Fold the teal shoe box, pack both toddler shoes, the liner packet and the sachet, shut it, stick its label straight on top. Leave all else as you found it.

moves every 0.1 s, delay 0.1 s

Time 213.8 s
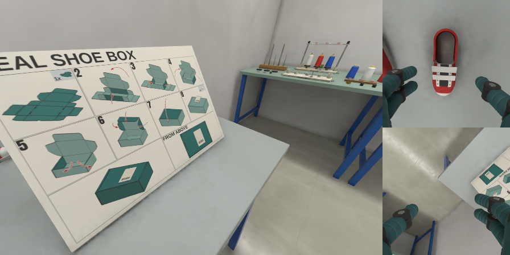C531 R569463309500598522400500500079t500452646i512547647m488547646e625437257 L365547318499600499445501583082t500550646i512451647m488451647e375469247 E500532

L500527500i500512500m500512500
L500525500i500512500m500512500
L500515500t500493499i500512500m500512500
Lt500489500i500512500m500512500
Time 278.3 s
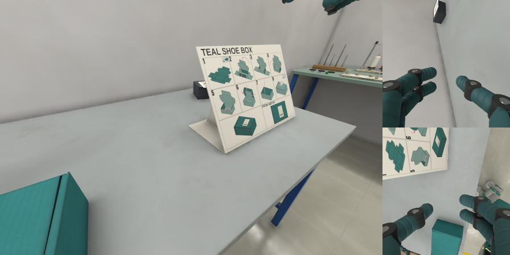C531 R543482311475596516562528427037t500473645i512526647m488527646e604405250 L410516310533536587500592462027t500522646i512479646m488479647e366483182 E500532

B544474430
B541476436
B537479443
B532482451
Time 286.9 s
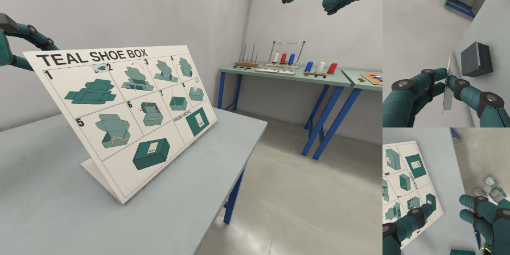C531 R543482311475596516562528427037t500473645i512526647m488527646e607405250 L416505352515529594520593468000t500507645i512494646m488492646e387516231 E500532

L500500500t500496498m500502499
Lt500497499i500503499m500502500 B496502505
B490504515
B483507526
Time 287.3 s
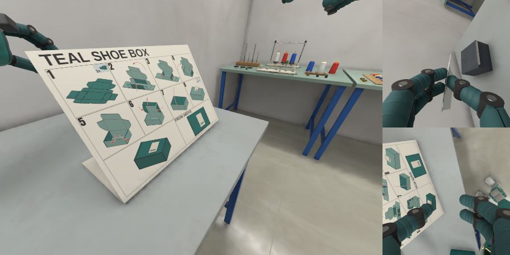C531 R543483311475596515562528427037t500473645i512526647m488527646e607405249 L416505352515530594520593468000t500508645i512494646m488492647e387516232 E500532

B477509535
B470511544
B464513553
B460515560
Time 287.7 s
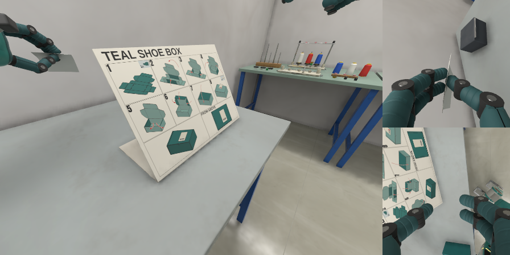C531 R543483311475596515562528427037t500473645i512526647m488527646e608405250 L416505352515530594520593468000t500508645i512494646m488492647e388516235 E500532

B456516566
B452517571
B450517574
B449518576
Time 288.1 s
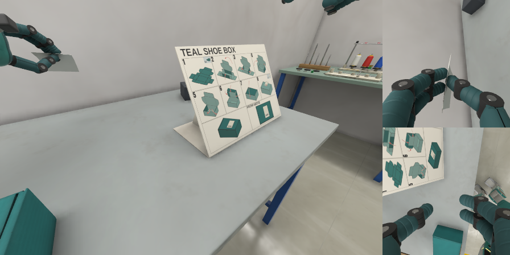C531 R543482311475596515562528427037t500473645i512526647m488527646e609405250 L416505352515530594520593468000t500508645i512494646m488492647e389516237 E500532

B448518578
B448518577
B449517575
B452516571
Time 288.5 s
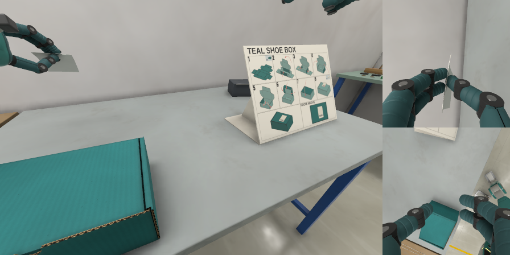C531 R543482311475596515562528427037t500473645i512526647m488527646e609405250 L416505352515529594520593468000t500508645i512494646m488492647e389516237 E500532

B455516567
B460515561
B465513554
B470511545
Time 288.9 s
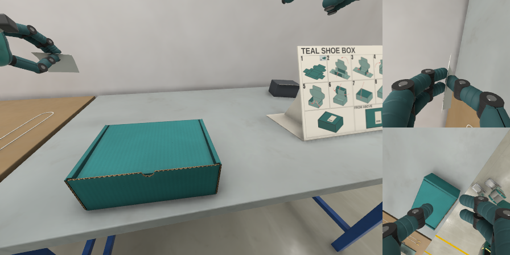C531 R543482311475596515562528427037t500473645i512526647m488527646e609405250 L416505352515529594520593468000t500508645i512494646m488492647e389516235 E500532

B476509536
B482507527
B489505517
hold
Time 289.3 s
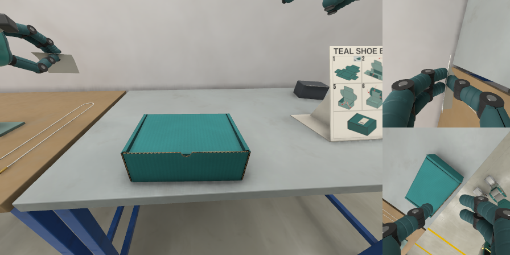C531 R543482311475596516562528427037t500473645i512526647m488527646e607405250 L416505352515529594520593468000t500508645i512494646m488492647e387516233 E500532

hold
hold
hold
hold
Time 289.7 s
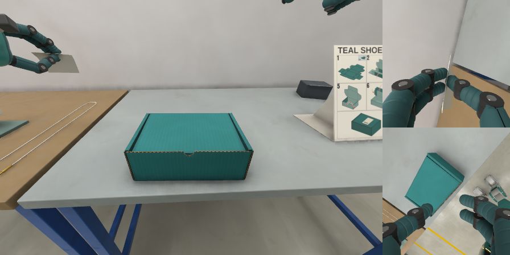C531 R543483311475596515562528427037t500473645i512526647m488527646e606405250 L416505352515530594520593468000t500508645i512494646m488492647e387516230 E500532

hold
hold
hold
hold
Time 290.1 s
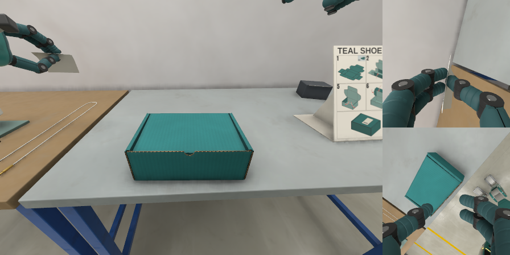C531 R543482311475596516562528427037t500473645i512526647m488527646e607405250 L416505352515529594520593468000t500508645i512494646m488492647e387516231 E500532

hold
L518504494500503500500
R499502501500499500500e502505504 L537507489500507500500
R494511508500494498500e497510516 L543508487501508500500
R489521516500489496500 L543509487501508500500
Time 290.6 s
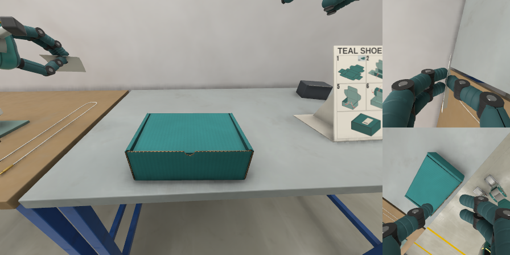C531 R543483311475596515563528427037t500473645i512526647m488527646e607406251 L425506350520529594518593467000t500508645i512494646m488492647e389518231 E500532

R484526520499486495500 L542509488500507500500
R482528521499484494500 L542509487500508500500
R482529521500484494500 L543508487501508500500
R483528521500484495500 L543508487501508500500
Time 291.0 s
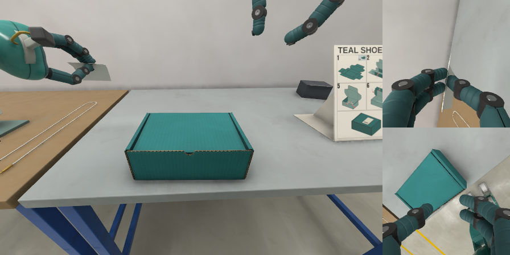C531 R536493319480597509578522441037t500473645i512526647m488527646e598411264 L444509344530528591514593466000t500508645i512494646m488492647e394524230 E500532

R483528521500484495500 L543508487500508500500
R483529522500484495500 L543508487500508500500
R483529521500484495500 L542509487500508500500
R482529521500485495500 L542509487500508500500
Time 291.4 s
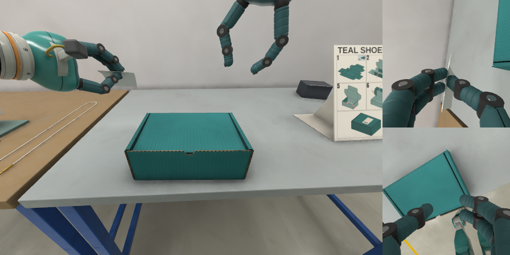C531 R529506329486599504592514462037t500473645i512526647m488527646e586421276 L464513338541528587510593466000t500508645i512494646m488492647e400529231 E500532

R482528520500485494500 L543508487501508500500
R482527518500485494500 L543508488501508500500
R479523511500487496500 L542508488500508500500
R476519503500489497500e471515506 L542509487500508500500
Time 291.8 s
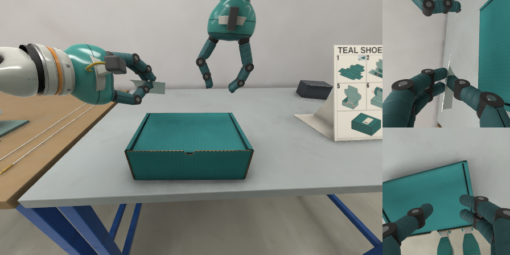C531 R521519337494600501599506485037t500473645i512526647m488527646e572434285 L483516332551527582506594466000t500508645i512494646m488492647e408533233 E500532

R474516497501490497500e471510503 L543509487500508500500
R475514495501492497500 L541509487500508500500
R485508496500495498500 L533511488500506500500
R495503499 L524515488498504500500
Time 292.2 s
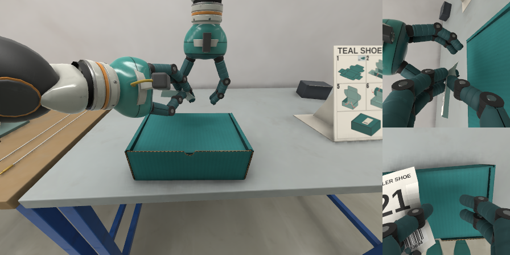C531 R510526337499600501600501500037t500473645i512526647m488527646e559441287 L502520326560527575501594466000t500508645i512494646m488492647e417536236 E500532

L513517489497502500500i500505498
L503519490496501500500
L499519490494501500500
L499517491493500500500m500503498
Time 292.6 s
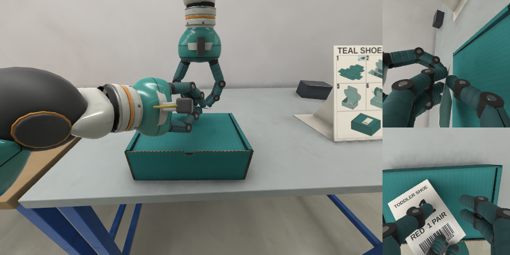C531 R509527337500600500600500502037t500473645i512526647m488527646e558441287 L509528321563529572500592462000t500508646i512494647m488492647e420539232 E500532

L500514492492500500500
L500511492492500500500
L500506495495500500500t500496498
L500502499
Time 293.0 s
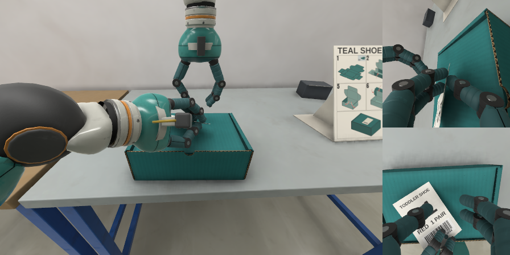C531 R509527337500600501600500502037t500473645i512526647m488527646e558441287 L509534317563537568500588452000t500508646i512494646m488492646e420539230 E500532

hold
hold
L500500500
hold
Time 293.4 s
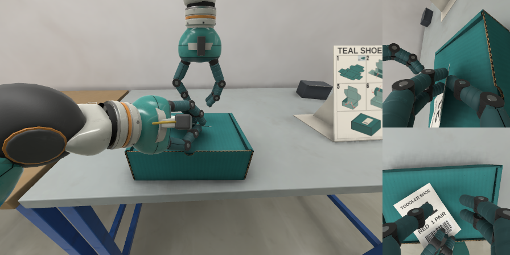C531 R509527337500600501600500502037t500473645i512526647m488527646e558441287 L509535317563538567500587450000t500508645i512494646m488492646e420539230 E500532

R500500499 Li500505497
Lt500496498
hold
Lt500495498
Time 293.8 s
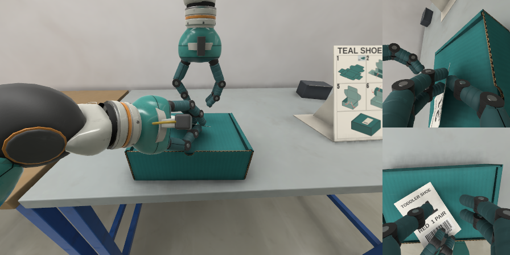C531 R509527336500600501600500502037t500473645i512526647m488527646e558441287 L509535317563538567500587450000t500508645i512495646m488492646e420539230 E500532

hold
hold
L500492500
L500485500
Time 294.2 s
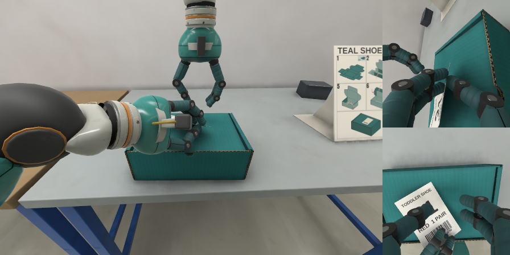C531 R509527336500600501600500502037t500473645i512526647m488527646e558441287 L509534317563538567500587450000t500507645i512495646m488492646e420539230 E500532

L500486501501504499500
L500492502501508499500
L501497502502511498500
L502499502503513497500
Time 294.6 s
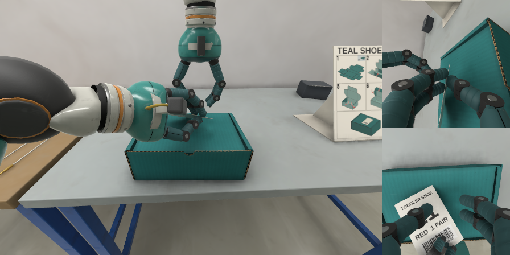C531 R509527336500600501600500502037t500473645i512526647m488527646e558441287 L509529317569537563497587452000t500507645i512495646m488492646e416536235 E500532

L501500502503514497500
L501499502503515497500
L501499502503515497500
L501500502503514497500
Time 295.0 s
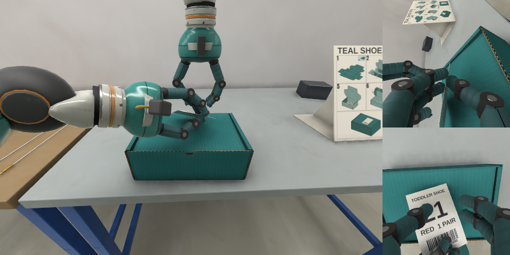C531 R509527336500600501600500502037t500473645i512526647m488527646e558441287 L510529318582531547491590457000t500507645i512495646m488492646e405526242 E500532

L500501502502513497500
L500502503502512498500e492476518
L500504502501508498500
L501507500e502502500
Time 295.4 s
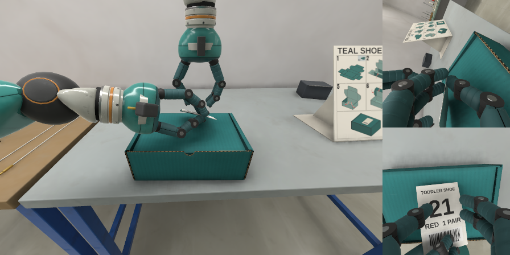C531 R509527336500600501600500502037t500473645i512526647m488527646e558441287 L510530319591527532486592463000t500507645i512495646m488492646e398513252 E500532

L501510498e502504498
L500508500e502505497
R500499500 L500505500
hold
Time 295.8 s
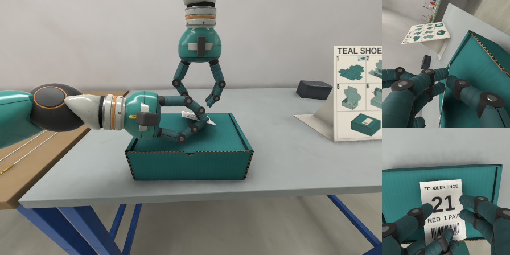C531 R509527336500600501600500502037t500473645i512526647m488527646e558441287 L511534318591526531487592463000t500507645i512495646m488492646e399515251 E500532

hold
hold
hold
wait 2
L501500500
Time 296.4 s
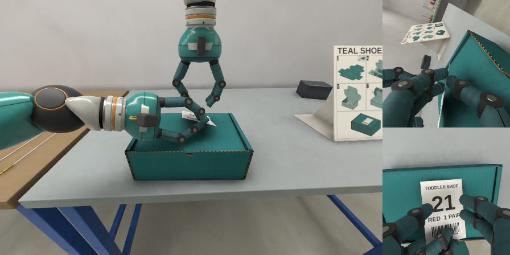C531 R509527336500600501600500502037t500473645i512526647m488527646e558441287 L511534318591526531487592463000t500507645i512495646m488492646e400515251 E500532

hold
hold
hold
R499508499
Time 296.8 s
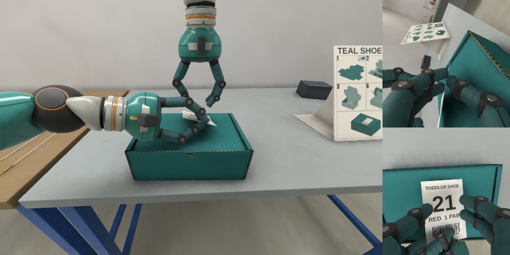C531 R509527336500600501600500502037t500473645i512526647m488527646e558441287 L511534318592526531487592463000t500507645i512495646m488492646e400515251 E500532

R499516499
R500517499
R500514499
R500511499
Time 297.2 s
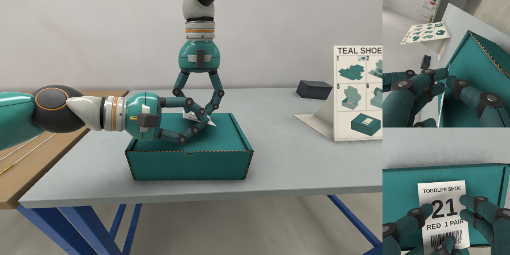C531 R509533336500600500600500502037t500473645i512526647m488527646e558444288 L511534318591526531487592463000t500507645i512495646m488492646e400515251 E500532

R500510500
R500510500
R500509500
R500505500
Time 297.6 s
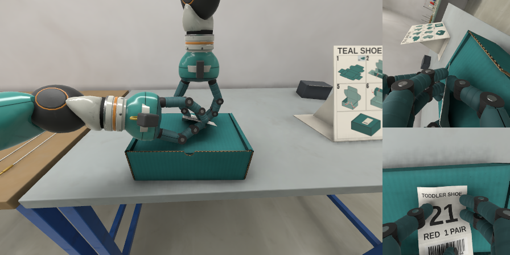C531 R509538336500600500600500502037t500473645i512526647m488527646e557447288 L511534318591526531487592463000t500507645i512495646m488492646e400515251 E500532

hold
hold
L500500500
hold
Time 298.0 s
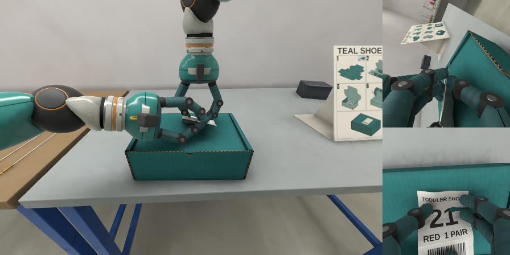C531 R509538336500600501600500502037t500473645i512526647m488526646e557448288 L511534318592526531487592463000t500507645i512495646m488492646e400515251 E500532

R500503500
R500506500m500501501
R500509500
R500511500
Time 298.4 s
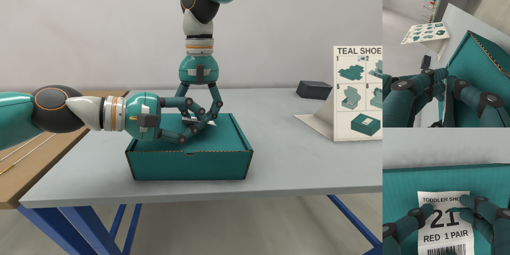C531 R508539336499600501600501502036t500474645i512526647m488526646e557448288 L511534318591526531487592463000t500507645i512494646m488493646e400516251 E500532

R501513499t500498501
R501514499
R502515499t500496502
R502516500
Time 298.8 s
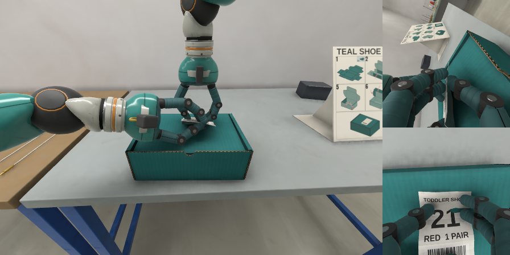C531 R508539337499600501600501502035t500475644i512527646m488527646e557449289 L511535318591526531487592463000t500508645i512494646m488493646e400516251 E500532

Rt500495502
Ri500499501m500500501
Rt500494503
hold
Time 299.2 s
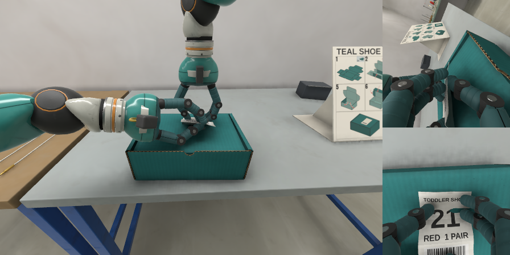C531 R508539337499600501600501502035t500475644i512527646m488527646e557449289 L510535318591526531487592463000t500507645i512495645m488493646e400516251 E500532

Rt500493503
hold
L500501502500500500500
Rt500492503i500499502
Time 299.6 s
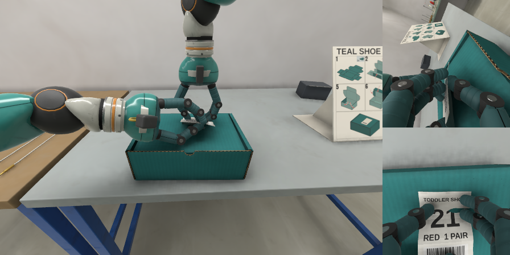C531 R508539337499600502600501502035t500475645i512527646m488526647e557449289 L510535318591526531487592463000t500507645i512495645m488493646e400516251 E500532

Rt500492503
R501516499t500492503
Rt500492503 Lt500496498i500504499m500501500
L503499502t500498499i500501500
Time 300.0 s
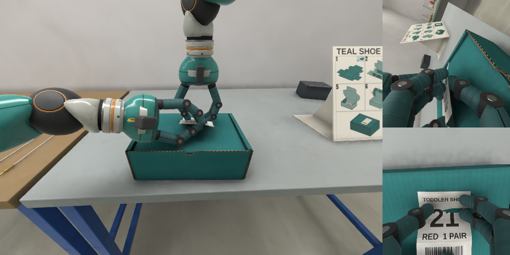C531 R508539337499600502600501502035t500474646i512526646m488526647e557449289 L510535318591526531487592463000t500508645i512495645m488493646e399516251 E500532

Rt500491502m500502500 L505497502t500501500i500499500m500499500
Ri500500501 Lt500502500i500498500m500498500
Rt500490502 Lt500504500i500497500m500496500
Lt500505501i500496500m500495500
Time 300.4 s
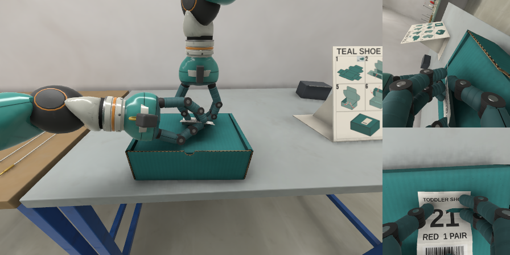C531 R508539337499600502600501502036t500474645i512526647m488527647e557449289 L510534318591526531487592462000t500508645i512493646m488492646e400516251 E500532

Ri500501501 Lt500511501i500491500m500492500
Rt500491502 Lt500512501
Lt500512501i500494501
Ri500502502 Lt500509501i500497501
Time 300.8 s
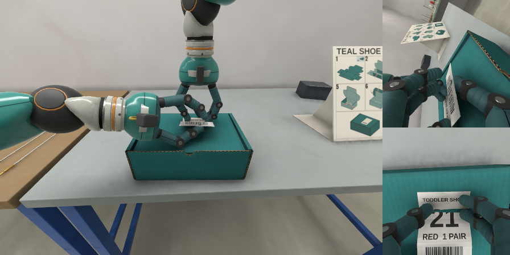C531 R508539337499600502600501502036t500473645i512525646m488526647e557449289 L511534318591526531487592463015t500517645i512485646m488484646e400515252 E500532

Rt500491502 Li500498501
R500516499 Lt500503501
Ri500503502
R500517499 Lt500500501
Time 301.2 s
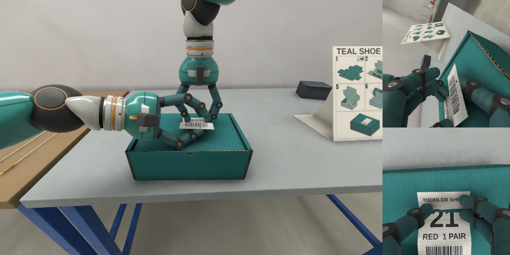C531 R508539337499600502600501502036t500473645i512525646m488526647e557449289 L511534318591526531487592463022t500522645i512483647m488483646e400515252 E500532

hold
L501501501t500499501
Lt500499501
Ri500504502 L501500498t500498501
